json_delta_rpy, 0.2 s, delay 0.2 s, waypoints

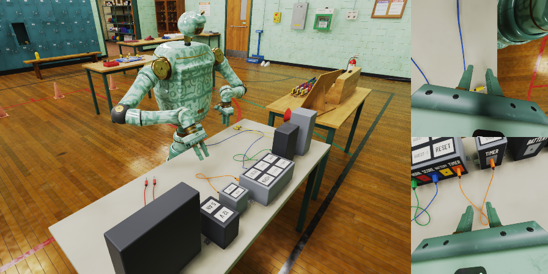R 454 -314 142, 56 0 -83, 0 -100 0, 30. L 241 141 85, 1 -1 -100, -94 34 -1, 30. Base. Camera 1094 -1022 754, -58 66 -47, 75 66 -1

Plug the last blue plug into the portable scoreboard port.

{"right": {"position": {"x": -0.3, "y": -1.2, "z": -0.9}, "rotation": {"roll": 0.1, "pitch": 0.0, "yaw": 0.0}}, "left": {"position": {"x": 0.2, "y": 0.3, "z": 0.0}, "rotation": {"roll": 0.1, "pitch": 0.0, "yaw": 0.0}}, "base": {"forward": 0.0, "left": -87.7, "turn_left": 0.0}}
